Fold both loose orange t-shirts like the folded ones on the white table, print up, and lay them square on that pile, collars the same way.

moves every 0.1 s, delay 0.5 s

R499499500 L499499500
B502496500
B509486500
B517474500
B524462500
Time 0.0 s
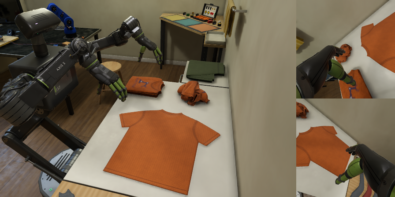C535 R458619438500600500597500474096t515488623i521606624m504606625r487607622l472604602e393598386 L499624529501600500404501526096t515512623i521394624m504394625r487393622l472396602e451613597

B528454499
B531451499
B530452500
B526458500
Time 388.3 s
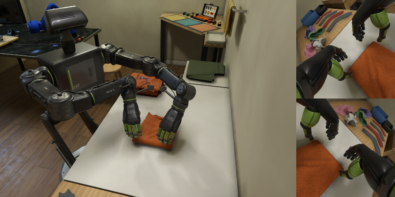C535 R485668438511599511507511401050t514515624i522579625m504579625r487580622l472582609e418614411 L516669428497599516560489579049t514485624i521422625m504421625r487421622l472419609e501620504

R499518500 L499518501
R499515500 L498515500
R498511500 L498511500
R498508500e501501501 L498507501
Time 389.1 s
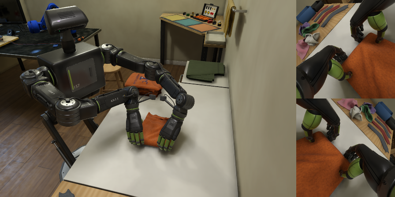C535 R487684440511599511507511401050t514515624i522579625m504579625r487580622l472582609e420624413 L517685432497599516560489579049t514485624i521422625m504421625r487421622l472419609e503629508

hold
hold
R499500500t500499500
Rt500501500r500496500l500497500 L499500501t501499500r500504500l500504500
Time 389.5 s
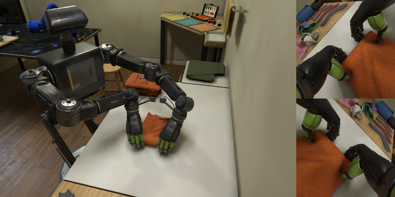C535 R487686440512599511507511401050t515515624i522579625m504579625r487580622l472582609e421623413 L517686432497599516560489579049t514485624i521422625m504421625r487421622l472419609e503629508

R499500502t500510499i499495500m500497500r500494500l500495500 Lt501491499i500504500m500502500r500506500l500505500
R499500503t501521497i499490499m500495499l500495500 L500500502t501482497i500509499m500505499
R499500503t502531492i499484497m500491498 L500500503t502472493i499514498m500508498l500503500
R499500502t502528492i500484497m500490498r500496500l500495500 L500500503t502471492i499515497m500510498r500503500l501504500
R499499503i500488498m500491499r500494500l500494500 L500500502i499513498m500509499r500505500l501506500
R498499503t500506499m500493500r500492500l500492500 L501499502t501490497m500507499r500507500l500506500
R498499503t500500501i500495499r500493500l500493500 L501499503t500496500m500505500r500507500l500507500
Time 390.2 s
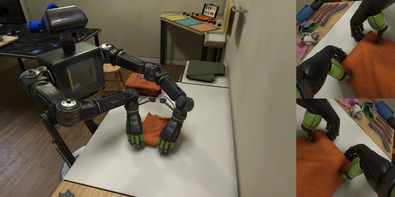C535 R487686440512599511507511401048t515516624i521578625m504579625r487577622l472579609e421624413 L517687432497599516560489579047t515484624i521422625m504421625r487424622l472422609e503630508

R499500503t499498502i500495500r500494500l500494500 L501499504t500499501i500506499r500507500l500506500
R499500504t499497502i500496500m500498500r500495500l500496500 L501499504t499500501l500505500
R499499504t499500500i500495499m500498500l500497500 L501499503t500498500i500507499m500503500r501504499l500504500
R498499504t501511496i499490497m500495499r500497500l500497500 L501499503t501488495i500512497m500506499
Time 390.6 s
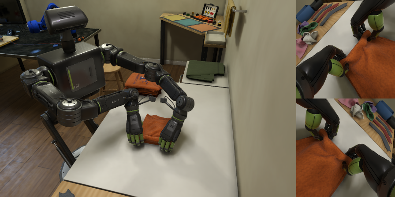C535 R487686441512599511507510401007t517544618i521564623m504568623r487571622l472573609e421624414 L517687433497599516560489579008t517457618i520436623m504432623r487429622l473427609e503630509

R498500503t501517493i499487496m500493499 L501500503t501484493i500514496m500507499r500502500
R499500503t501516493i499487496m500494498 L501500503t501484493i500515495m501507498r500503500l500502500
R499500503t501516492i499485495m500494498r500498500l500498500 L501499503t501484493r500503500l500502500
Rt501517492m500493498r500497500 L501499503t501483493i499516495m501507498r500503500l500502500
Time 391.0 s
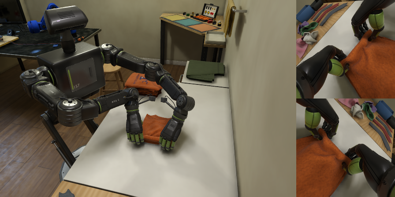C535 R487686442512599511507510401007t517541620i521563624m504564624r487563622l472565609e422624414 L518687434497599516560490579007t517458620i520436624m504436624r487437622l472435609e504630510

Ri500484495 Lt501483492l500502500
R498499501l501499500 Li499518494m500508497r500502500l500502500
Rt501518492i500483495m501493498r500498499l501498500 Lt501482492i499518494r500502500l500502500
Lm500508497
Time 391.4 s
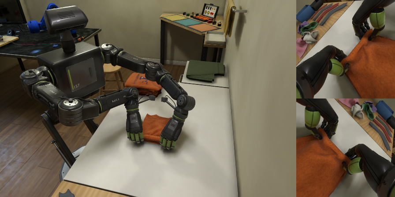C535 R487686444512599511507510401004t517543620i521563625m504562624r487561622l472562609e422624415 L519687434497599516560490579004t517457620i521437625m504438624r487439622l472438609e504630510

Rt501519491i498483494m501492497 Li498518494r500502500
Rt501520491i498482494r500498500l500498500 Lt500481491i498519493m500509497r500502499l500501500
Rm500492497 Lr500502499
Ll500501500
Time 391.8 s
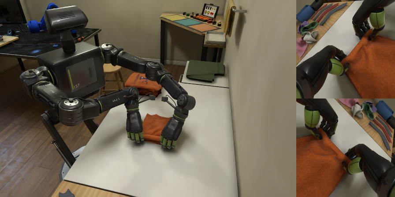C535 R487686444512599511507510401003t517543621i522563625m504561624r487558622l472560609e422624415 L519687435497599516560490579003t518456621i522437625m505439625r487442622l472441609e505630511

Rt501520490i499481493m500491497r501498500l500499500 Li499520493r500502500l500501500
Rt501521490i499480493
Lt501480490
Rl500499500 L500499500m501509496
R499496501500499500500t501522489m501491496r500498500 L500496501
R499492501i499479492 L500491501
R499487502 L500486502500499500500
R499483502m500491496 L500482502e502489502
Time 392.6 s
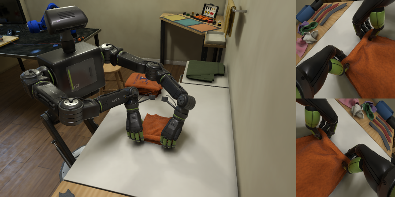C535 R487686444512599511507510401003t517543622i521563626m504560625r488555622l473556609e422624415 L519687435496599516560490579003t518456621i520437626m504440625r487444622l472443609e505630511

R499479502r500499499 L501478502l500501500
R499476502 L501475502
R499474503 L500474503
R500474503 L501473503
R500472504e502480504 L501472504
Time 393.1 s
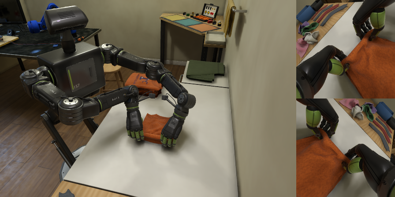C535 R487683445512599511508510401003t517543622i521562626m505559625r488554622l473556609e422623415 L519684435496599516560489579003t518457621i520437626m505440625r487445622l472443609e505629511

R500472504e501473505 L501471505
R500471504l500499500e500473505 L501470505
R500474503500499500500e500480504 L501473504500499499500
R500484502 L501484502
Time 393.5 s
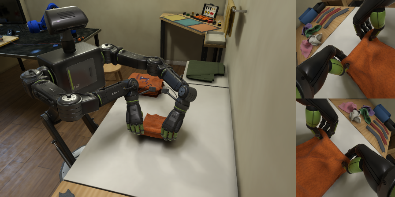C535 R487674446512599511508510401003t517543622i520562626m504559625r488554622l473556609e423618415 L519675436496599516560490579003t518457621i520437626m505440625r487445622l472444609e507623513

L500494501
hold
hold
hold
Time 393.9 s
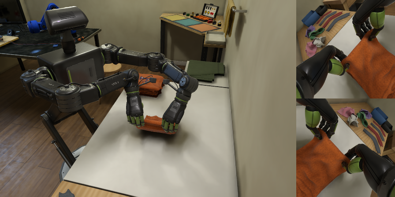C535 R488661447512599511508510401003t517543622i520562626m504559625r488554622l473555609e423607418 L520662438496599516560490580003t518457621i520437626m505440625r487445622l472444609e508617515

hold
hold
R498496499 L499496500
R499487500e498488502 L500487500
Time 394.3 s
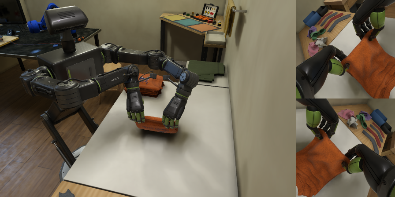C535 R488659448511599511509510401003t517543622i520562626m504559625r488554622l473555609e423606418 L521660439497599516559489580003t518457621i520437626m505440625r487445622l472444609e508616516

R499477500e497478504 L501477501499499500500
R499473500500499500500r500499500e496478504 L501472501499498500500
R500472498500498500500e496482503 L501471502500498500500
R500472496499497500500e494480503 L502471500500497500500
R500472495499496500500e493476504 L502471500499496500500
R501473495499495500500e493480503 L502473501498495500500
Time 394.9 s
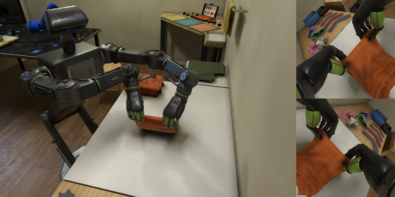C535 R489656448511599511509510401003t517543622i520562626m504559625r488554622l473555609e422601419 L521657439496599516559489580003t518457621i520437626m505440625r487445622l472444609e508614516

R501473494499495500500 L503473502498494500500
R501475494498495501500 L504475501499494500500
R502476493498494501500 L504476501499494500500
R502478492498493500500 L503478500498493500500
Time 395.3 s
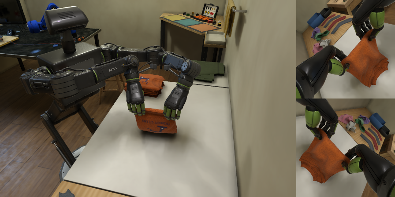C535 R489646447511599511512510401003t517543622i520562626m504559625r487554622l473555609e421595420 L522647439495599515557490582003t517457621i520437626m505440625r487445622l472444609e507610515

R502479490498493499500 L504479500497492499500
R502480488497492500500 L504480499497492499500e499488504
R502481485497491500500 L504481498497491500500
R503481482496490500500 L504481496496489500500
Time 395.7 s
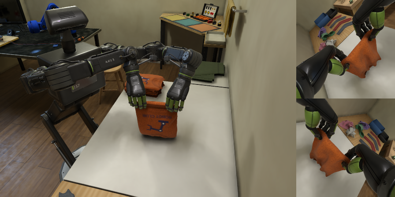C535 R490636445510599510519508402002t518543622i520562626m504559625r487554622l473555609e418588421 L524637440494599513550492586003t517457621i520437626m505440625r487445622l472444609e506605516

R504482480496489500500 L504482494496488500500
R504483479495488499500 L504483494495488499500
R504484477495488499500 L503484494495488499500
R504485477495488499500 L503485493495487499500
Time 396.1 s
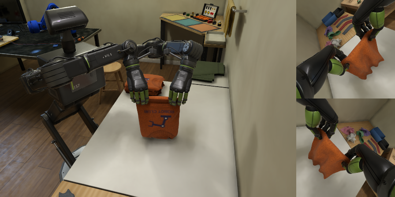C535 R492627441508599507532504405002t518543622i520562626m504559625r487554622l473555609e415585420 L526628439493599508539495592003t517457621i520437626m505440625r487445622l472444609e506599518

R504486477495488498500 L503486493495487499500
R504488477495488498500 L502488493495488498500
R504490477495489498500 L501490493496488498500
R504491477496489498500 L501491493496488498500
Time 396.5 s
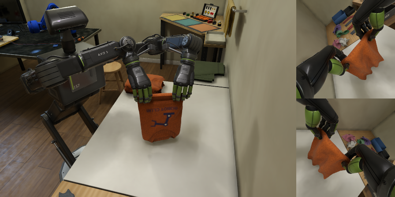C535 R494621433507600503545500411002t518544622i520562626m504559625r487554622l473555609e412584417 L528622437492600502525500597003t517456621i520437626m505440625r487445622l472444609e507598521

R504492478496489498500 L501491493496489498500
R504492478496490498500 L501492492496489498500
R505492478496490498500 L500493491496489498500e498492503
R505492477496490497500 L500493491496489497500
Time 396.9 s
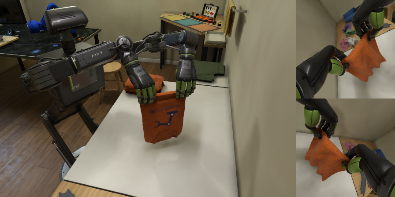C535 R497616424509600498561493421002t519544622i520563626m504559625r487554622l473555609e408584414 L529617433494600493508507599003t517456621i520437626m505440625r487445622l472444609e508596525

R504493476495489497500 L499492491496488497500
R504494476495489497500 L498494490496488497500
R504494475496490497500 L498494490496489497500
R505495476496490497500 L499495489496489497500
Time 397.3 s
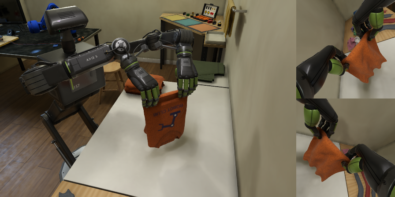C535 R500613415512599494572487432002t519544622i520563626m504559625r487554622l473555609e405586410 L530614430497599487492513599003t517456621i520437626m505440625r487445622l472444609e508594527

R505495476496490496500 L498495489496489497500
R504496477497490496500 L498497489497490496500
R503498479497492497500 L498497490498491496500
R502498482497494498500 L498498492498492497500
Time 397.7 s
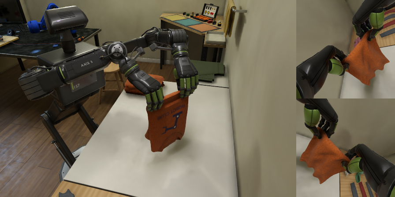C535 R503610406516598490582481446001t520544621i520563626m504559625r487553622l473555609e402589407 L530611425504598481476519595003t516456621i520437626m505440625r487445622l472444609e507590528

R501498487498495498500 L498498496498494498500
R499498493 L499499499
R498498496
hold
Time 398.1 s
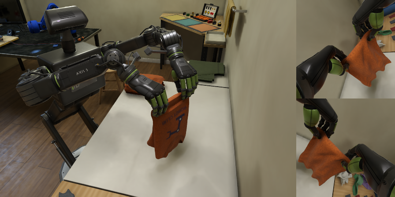C535 R506609397522597489588475460001t520545621i520563626m504558625r488553622l473555609e401593404 L530610420511597477463525590003t516456621i520437626m505440625r487445622l472444609e505587526

hold
hold
hold
hold
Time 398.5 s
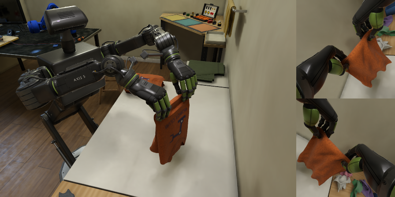C535 R507609392526596488590472467001t520545621i520563626m504558625r488553622l473555609e401595403 L529609417515596476457528586003t516456621i520437626m505440625r487445622l472444609e503586524

hold
hold
hold
hold
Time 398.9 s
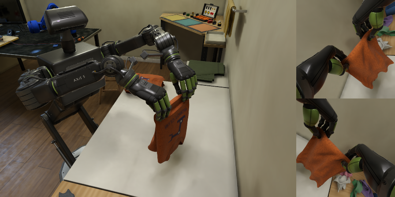C535 R507609392526596488590472468001t520545621i520563626m504558625r488553622l473555609e401595403 L529610417515596476457529586003t516456621i520437626m505440625r487445622l472444609e503586524

B498502502
B492506507
L500498503 B484512514
B476519521
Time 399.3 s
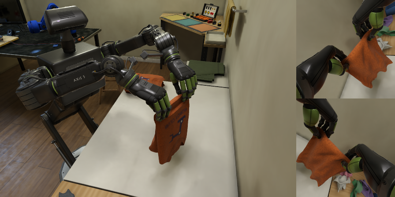C535 R507609392526596488590472468001t520545621i520563626m504558625r488553622l473555609e401595403 L529610417515596476457529586003t516456621i520437626m505440625r487445622l472444609e503586524

B468525528
B461530533
B456533538
B452536542
